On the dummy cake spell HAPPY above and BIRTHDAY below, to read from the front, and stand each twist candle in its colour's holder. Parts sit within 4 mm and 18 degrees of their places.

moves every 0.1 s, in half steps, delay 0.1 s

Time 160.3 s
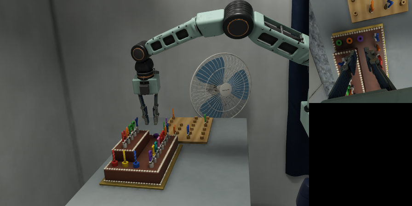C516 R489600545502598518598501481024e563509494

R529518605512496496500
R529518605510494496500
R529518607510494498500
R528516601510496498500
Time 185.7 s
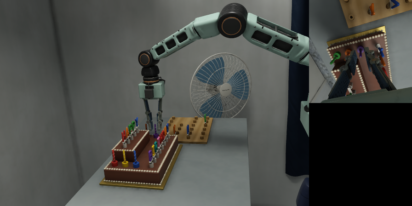C516 R491609549500600500596500473024e563510508

R526428498
R550424496500500500540
R572438495500500500540
R588460494500500498540
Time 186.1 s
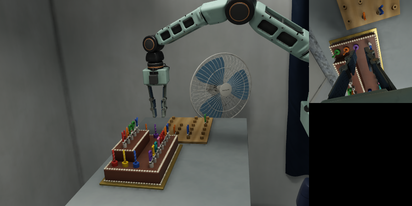C516 R498594548499600501596501472030e570500506

R596474493500500498535
R598480493
R600482494
R592486494
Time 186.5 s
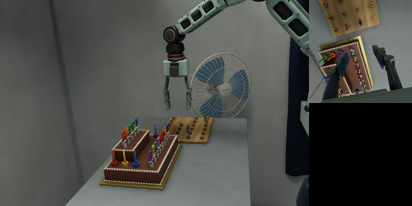C516 R519589547499600501596501473070e585484502

R568486495
R542482497
R518474499
R504472501
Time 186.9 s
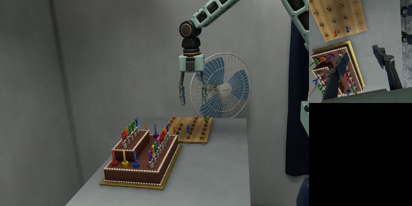C516 R533585546499600500596501473070e597475501

R498482500
hold
R500502500
hold
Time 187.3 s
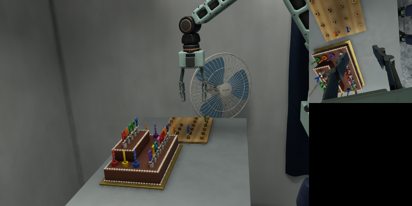C516 R532582546500600500596501473070e599474501

hold
hold
hold
hold
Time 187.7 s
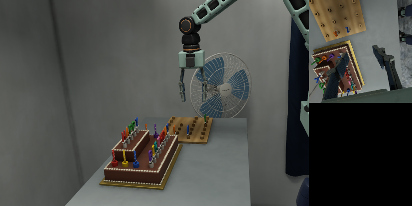C516 R533582546500600500596500473070e599474501

hold
hold
hold
hold
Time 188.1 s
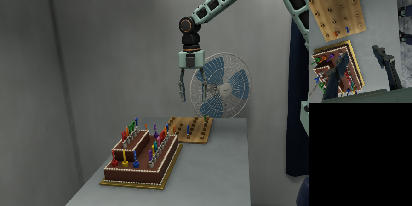C516 R533582546500600500596500473070e599474501

done
